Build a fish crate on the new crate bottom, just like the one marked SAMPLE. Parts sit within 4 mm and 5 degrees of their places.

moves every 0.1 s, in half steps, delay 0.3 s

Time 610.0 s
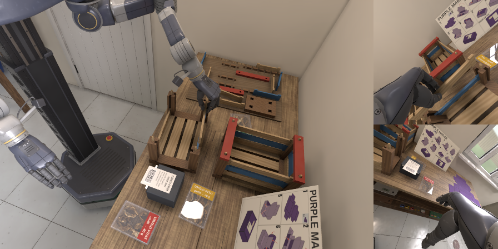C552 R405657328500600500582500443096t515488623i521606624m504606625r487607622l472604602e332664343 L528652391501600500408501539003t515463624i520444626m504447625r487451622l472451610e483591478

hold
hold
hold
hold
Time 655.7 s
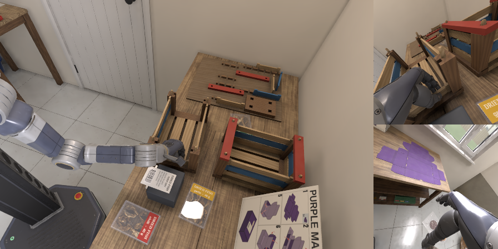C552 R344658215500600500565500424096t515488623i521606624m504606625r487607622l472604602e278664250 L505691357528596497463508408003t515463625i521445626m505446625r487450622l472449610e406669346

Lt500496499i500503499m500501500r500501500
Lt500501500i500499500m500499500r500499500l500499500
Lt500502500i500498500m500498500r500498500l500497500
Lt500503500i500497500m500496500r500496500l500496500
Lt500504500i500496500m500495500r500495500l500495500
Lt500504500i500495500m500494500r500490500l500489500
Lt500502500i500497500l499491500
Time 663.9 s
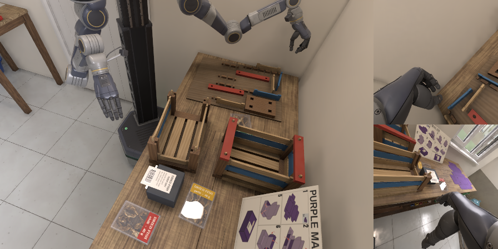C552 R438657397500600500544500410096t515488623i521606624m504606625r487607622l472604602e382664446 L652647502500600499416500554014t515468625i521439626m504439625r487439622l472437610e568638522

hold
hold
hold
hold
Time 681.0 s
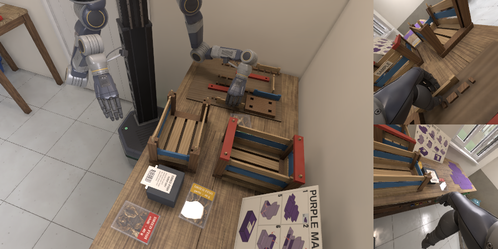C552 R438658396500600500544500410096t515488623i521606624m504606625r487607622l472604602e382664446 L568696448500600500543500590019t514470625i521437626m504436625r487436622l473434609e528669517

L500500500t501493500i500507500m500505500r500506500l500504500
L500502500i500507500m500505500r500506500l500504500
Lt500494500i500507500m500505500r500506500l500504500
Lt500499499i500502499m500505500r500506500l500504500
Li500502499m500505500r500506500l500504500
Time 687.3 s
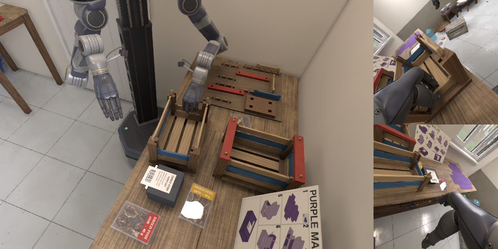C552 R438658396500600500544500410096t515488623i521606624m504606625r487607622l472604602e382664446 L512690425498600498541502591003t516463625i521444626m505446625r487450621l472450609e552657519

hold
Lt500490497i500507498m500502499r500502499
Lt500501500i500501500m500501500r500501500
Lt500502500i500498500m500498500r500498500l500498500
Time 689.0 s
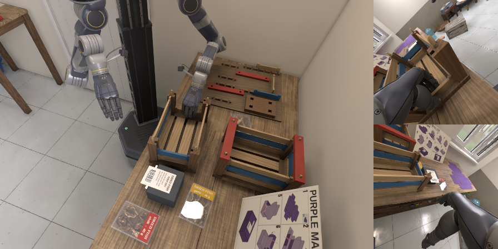C552 R438658396500600500544500410096t515488623i521606624m504606625r487607622l472604602e382664446 L512691425498600498541502591015t515468624i521438625m504439626r487437622l472436609e551657520

L499414503
L501414502
L509414505e541462458
L519418510l500499500e542458470
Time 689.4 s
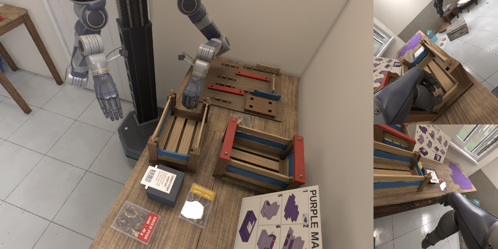C552 R438658396500600500544500410096t515488623i521606624m504606625r487607622l472604602e382664446 L512673425498600498541503591016t515468624i521438625m504438626r487437622l472436609e556654513

L553442524e528470515
L588472536e509486561
L609494545e494496582
L616504546t500501500e486498579
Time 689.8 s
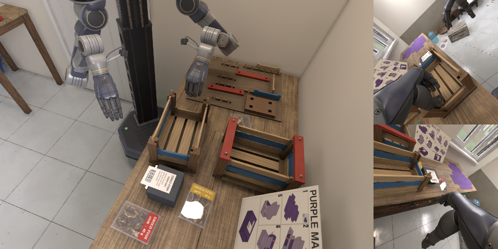C552 R438658396500600500544500410096t515488623i521606624m504606625r487607622l472604602e382664446 L518657427499600498541502591016t515468624i521438625m504438626r487437622l472435609e564646509

L616510546502500499500e485496569
L614510547
L614510547
L614508547i500499500m500499500r500499500l500499500
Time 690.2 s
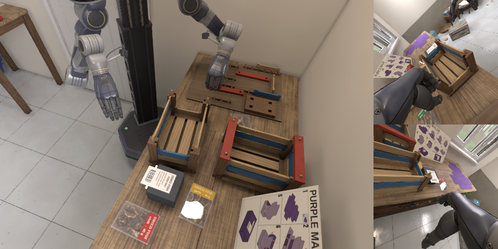C552 R438657396500600500544500410096t515488623i521606624m504606625r487607622l472604602e382664446 L543657437498600498541502591016t515469624i521438625m504438626r487437622l472435609e562646526

L613508545501502497500e506478526
L613510545e513474521
L616510546e516474513
L614508547502500499500t500501500e521472504
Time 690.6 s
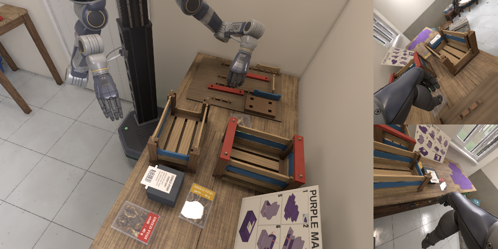C552 R438658396500600500544500410096t515488623i521606624m504606625r487607622l472604602e382664446 L568659447499600498541502591017t515469624i521437625m504437626r487437622l472435609e560643534

L613508545e525466498
L612510543501500497500e527464491
L610514544e529464486
L603520542e530464479
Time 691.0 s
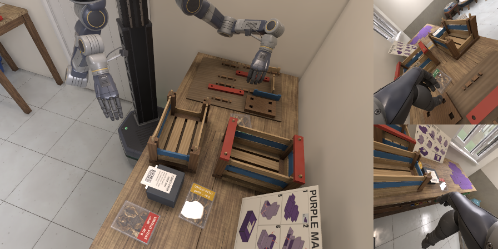C552 R438657396500600500544500410096t515488623i521606624m504606625r487607622l472604602e382664446 L594661457499600499542501591018t515470624i521437625m504437626r487436622l472434609e565637536

L588536536
L568554529
L542566518
L521568509
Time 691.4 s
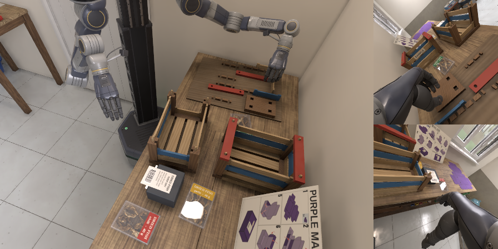C552 R438657396500600500544500410096t515488623i521606624m504606625r487607622l472604602e382664446 L617666465499600499542501591019t515470624i521437625m504437626r487436622l472434609e571630531

L506562504501500497500
L501552502
L498530501
hold
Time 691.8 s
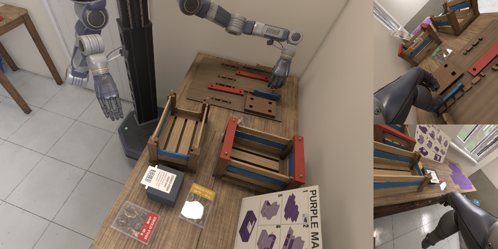C552 R438657396500600500544500410096t515488623i521606624m504606625r487607622l472604602e382664446 L623681468499600499542501591019t515470624i521437625m504437626r487436622l472434609e571632526

hold
hold
hold
hold
hold
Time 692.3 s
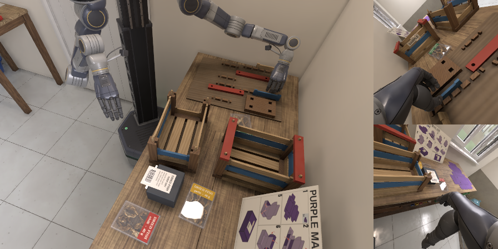C552 R438657396500600500544500410096t515488623i521606624m504606625r487607622l472604602e382664446 L623685468500600500542500591019t515470624i521437625m504437626r487436622l472434609e571633525

L496498500
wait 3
L496520501
L496542500e499506492
L496548500e498508490
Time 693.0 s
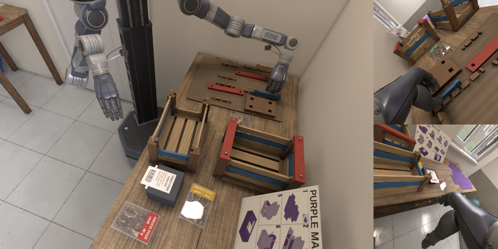C552 R438657396500600500544500410096t515488623i521606624m504606625r487607622l472604602e382664446 L623685468500600500542500591019t515470624i521437625m504437626r487436622l472434609e570633526

L498542501
L498524501
L498506501
hold
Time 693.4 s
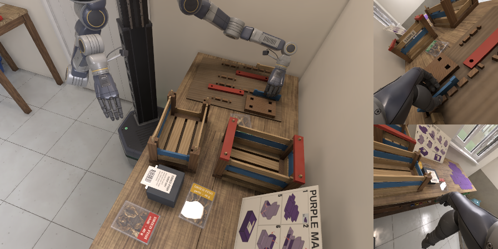C552 R438658396500600500544500410096t515488623i521606624m504606625r487607622l472604602e382664446 L623695468500600500542500591019t515470624i521437625m504437626r487436622l472434609e570635524

Lt500496500i500504500m500505500r500504500l500504500
Li500505500m500506500r500505500l500505500
L498500501t500496500i500505500r500505500
Lt500496500i500505500m500506500r500505500l501505500
Lt500496500i500505500m500506500r500505500l501505500
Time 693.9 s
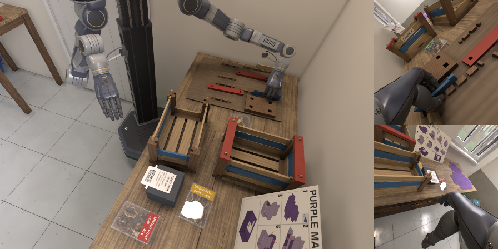C552 R438657396500600500544500410096t515488623i521606624m504606625r487607622l472604602e382664446 L623696468500600500542500591015t515469624i521438625m504439626r487438622l472436609e570636523

Lt500496500i500505500m500506500r500505500l500505500
Lt500498499i500502499m500501499r500507500l500507500
Lt501491497i499504498m501501498
Lt501484494i499507496m501503497
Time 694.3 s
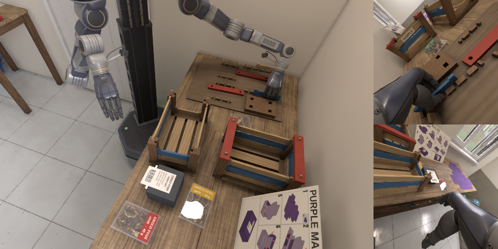C552 R438657396500600500544500410096t515488623i521606624m504606625r487607622l472604602e382664446 L623696468500600500542500591006t515465625i521444626m504446626r487444622l473442609e570636523

Lt501483494i499509497
Lm500504498r501504498
hold
hold
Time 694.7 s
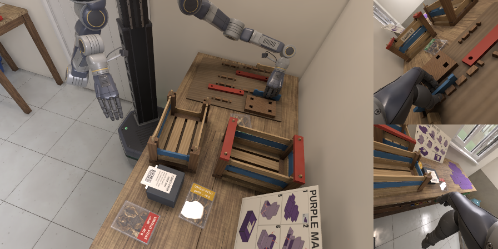C552 R438657396500600500544500410096t515488623i521606624m504606625r487607622l472604602e382664446 L623696468500600500542500591004t515464624i521444625m504446625r487449622l472448609e570636523

hold
L496468500
L490440497
L470424490
L443424482e486504540
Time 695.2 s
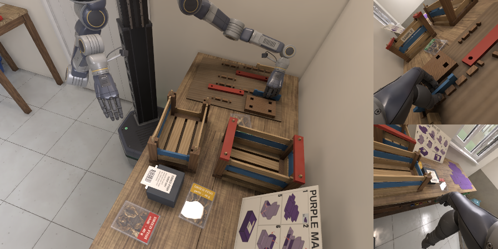C552 R438657396500600500544500410096t515488623i521606624m504606625r487607622l472604602e382664446 L623696468500600500542500591003t515464624i521444626m504446625r487450622l472448609e570635524

L415436470502500499500
L393448459
L383454455503498501500e470528521
L381456455e476522514
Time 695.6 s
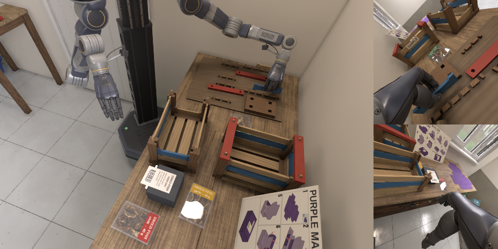C552 R438657396500600500544500410096t515488623i521606624m504606625r487607622l472604602e382664446 L614680465501600500542500591003t516463624i521444626m504447625r487451621l472448609e566637532

L381456455e483518505
L383456456500500500500e490516496
L383456456502500499500i500510496m500503499r501502499e499510487
L383456455e508504477
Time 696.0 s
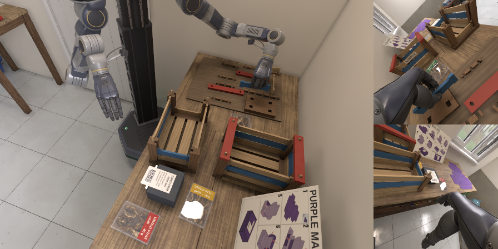C552 R438658396500600500544500410096t515488623i521606624m504606625r487607622l472604602e382664446 L589670455501600502541498591003t516463624i521444626m504447625r487451621l472448609e560642536

L383456455503498501500e517498467
L383456456e524492458
L383456456e531486444
L383456456e535478427
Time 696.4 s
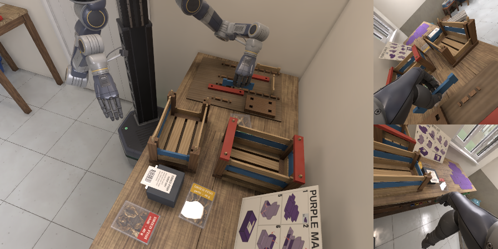C552 R438657396500600500544500410096t515488623i521606624m504606625r487607622l472604602e382664446 L564661445502600503540496591003t516464624i522444626m504447625r488450622l472448609e561643531

L383456456502498499500
L383458456
L386466458
L394480461501498502500e508468391
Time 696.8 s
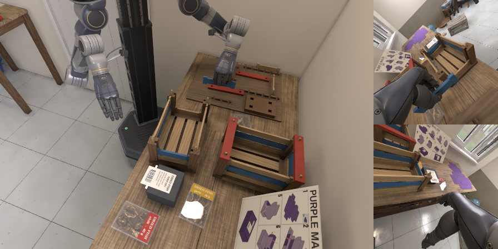C552 R438657396500600500544500410096t515488623i521606624m504606625r487607622l472604602e382664446 L538651435502600504540495592003t516464624i522444625m504447625r488450622l472448609e569638515

L425514474e493494434
L461546488e485522484
L484558498e483534516
L496550501
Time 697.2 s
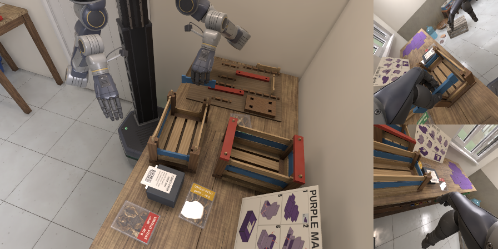C552 R438658396500600500544500410096t515488623i521606624m504606625r487607622l472604602e382664446 L515646426503600506539494592003t516464624i522444625m504447625r488450622l472448609e572633493

L499528503
L501508502
hold
hold
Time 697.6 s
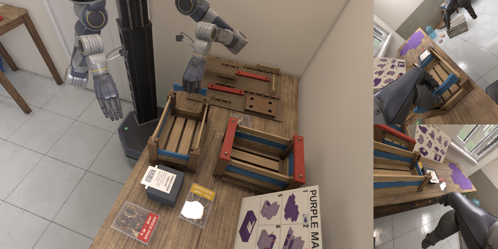C552 R438657396500600500544500410096t515488623i521606624m504606625r487607622l472604602e382664446 L511657425502600506538494592003t516464624i522444625m504447625r488450622l472448609e569639497

hold
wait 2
L501500504
hold
hold
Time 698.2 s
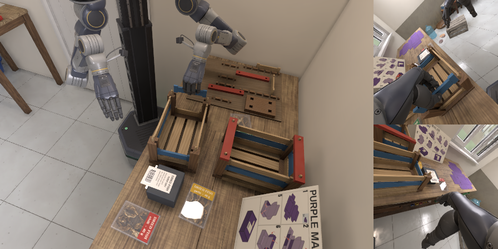C552 R438658396500600500544500410096t515488623i521606624m504606625r487607622l472604602e382664446 L511657425502600506538494592003t516464624i522444625m504447625r488450622l472448609e569639497

hold
L501510502493502505500
L503518503486504508500
L501514504490502506500t499485495m501502500r500502499
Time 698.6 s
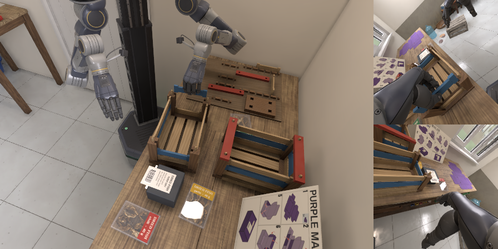C552 R438658396500600500544500410096t515488623i521606624m504606625r487607622l472604602e382664446 L512657425502600506538494592003t516464624i522444625m504447625r488450622l472448609e569639498

L499508503
L498510501
L500510500
L501512502
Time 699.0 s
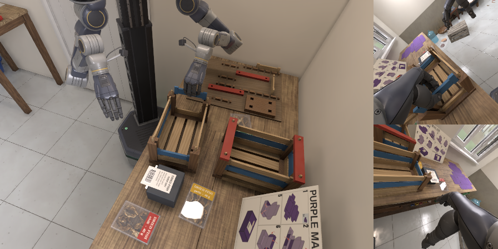C552 R438657397500600500544500410096t515488623i521606624m504606625r487607622l472604602e382664446 L512661425498600499540502592003t516464624i522444625m504447626r487450622l472448609e566644505

L501516502
hold
hold
hold
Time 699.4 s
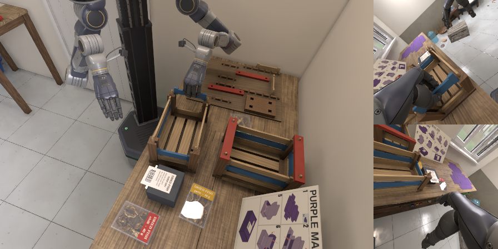C552 R438658396500600500544500410096t515488623i521606624m504606625r487607622l472604602e382664446 L512662425498600499540502592003t516463624i522444626m504446626r487449622l472448609e565645506

hold
hold
L500496504489498500500
L500492506481496501500
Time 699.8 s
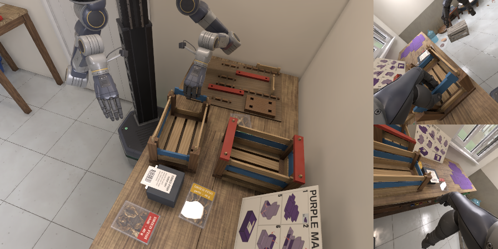C552 R438658396500600500544500410096t515488623i521606624m504606625r487607622l472604602e382664446 L512663425498600499540501592003t515463624i522444625m504446626r487449622l472448609e565645506

L501496504486496502500
L501502502t501485495m500503498r501504498
L498504501499500496500
L496506501499500492500
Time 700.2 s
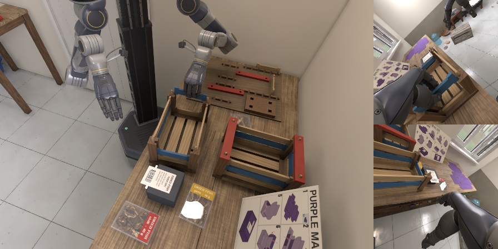C552 R438657396500600500544500410096t515488623i521606624m504606625r487607622l472604602e382664446 L512662425497599490538510592003t515464624i522444625m504446626r487449622l472448609e562649513

L495506504498500490500
L497504503496500491500r500502499
hold
hold
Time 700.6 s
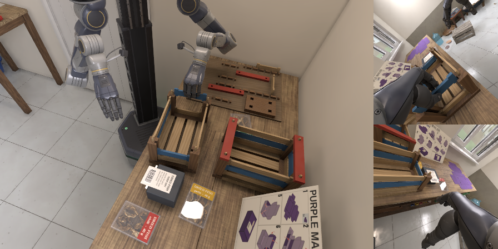C552 R438658396500600500544500410096t515488623i521606624m504606625r487607622l472604602e382664446 L512664425501599489538509592003t516464624i522444625m504446626r488450621l472448609e561649512

hold
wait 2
L499524503503500501500
L498552501505500502500
L500568500506500504500
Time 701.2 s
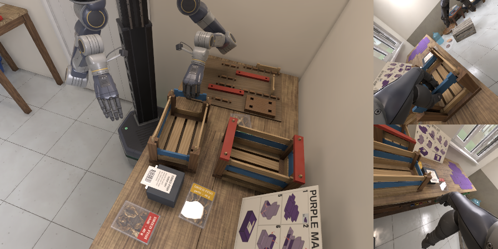C552 R438658396500600500544500410096t515488623i521606624m504606625r487607622l472604602e382664446 L512664425503599488538510592003t516464624i522444625m504446626r487449621l472448609e561649512

L502570499506500504500e485510528
L501560502503500503500
L501542502
L501520502501500502500
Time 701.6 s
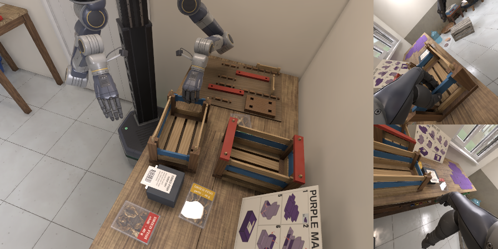C552 R438658396500600500544500410096t515488623i521606624m504606625r487607622l472604602e382664446 L512676425501600492538507592003t516464624i522444625m504446626r487449621l472448609e557652518

L499506503
hold
hold
Lt500488496i499507497m500502499
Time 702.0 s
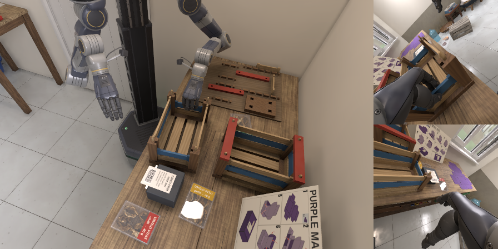C552 R438658396500600500544500410096t515488623i521606624m504606625r487607622l472604602e382664446 L512683425500600493538506592003t516464624i522444625m504446626r487449621l472448609e556653520

Lt500496499i500503499m500501500r500501500
Lt500501500i500499500m500499500r500499500l500499500
Lt500502500i500498500m500498500r500498500l500497500
Lt500503500i500497500m500496500r500496500l500496500
Lt500504500i500496500m500495500r500495500l500495500
hold
Lt500501500i500497500m500495500r500492500l499492500
Lm500497500l500493500
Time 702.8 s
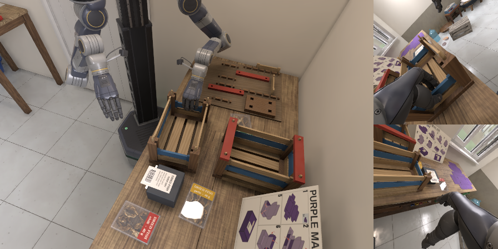C552 R438658396500600500544500410096t515488623i521606624m504606625r487607622l472604602e382664446 L512684425500600494538506592009t516466624i522442625m504443626r487447622l472445609e556653520

Li499499500l500494500
hold
hold
L501470502
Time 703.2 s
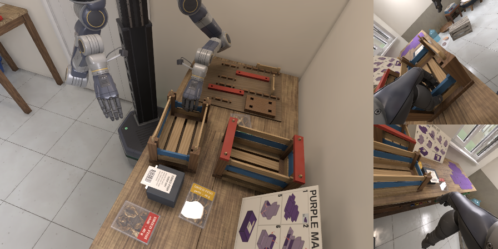C552 R438658396500600500544500410096t515488623i521606624m504606625r487607622l472604602e382664446 L512684425500600494538506592015t516468624i522438625m504438626r487439622l472437609e556653520

L501442502t499500500
L498426501
L501418502
L509414507500496500500
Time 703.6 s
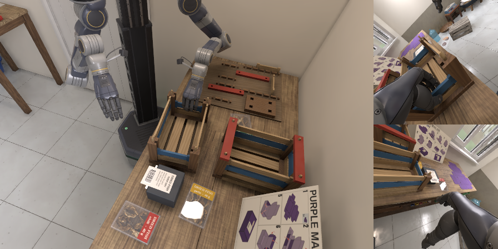C552 R438658396500600500544500410096t515488623i521606624m504606625r487607622l472604602e382664446 L512679425500600493538506592015t516468624i521438625m504438626r487438622l472436609e558652518

L526420516499490498500
L558450533500480496500e519476527
L589480548502470495500e499488574
L605500557502462495500e479502597
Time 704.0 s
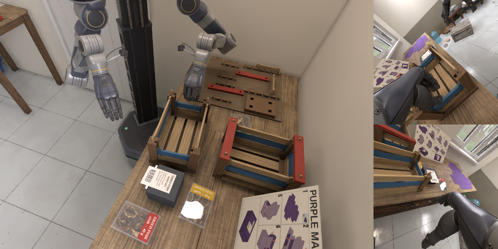C552 R438658396500600500544500410096t515488623i521606624m504606625r487607622l472604602e382664446 L514661426500600493536506593015t515468624i521438625m504438626r487438622l472436609e563647511

L607510558501462493500l500499500e464506599
L607514556501462493500e458504588
L609512555504462494500
L609512555504460494500
